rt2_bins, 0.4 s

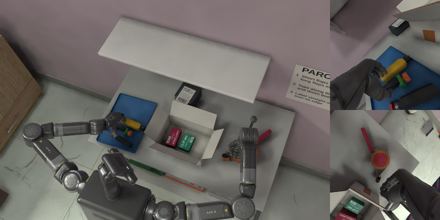R 495 -388 199, 4 74 -67, -3 -67 -74, 0, tips 15 41 124, 21 51 126, 4 50 125, -12 51 122, -28 53 110. L 475 243 73, 12 -3 -99, -97 19 -12, 44, tips 15 -15 124, 21 -75 125, 4 -75 125, -12 -76 122, -27 -78 109. Base. Camera -232 -532 1856, 42 28 -86, 37 -92 -11

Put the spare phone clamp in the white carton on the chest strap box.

0 128 128 128 128 128 128 255 128 128 128 128 128 128 128 128 128 128 128 128 128 128 128 128 128 107 128 128 128 175 128 124 128 128 133 128 128 133 128 128 133 128 128 133 128 128 128 128
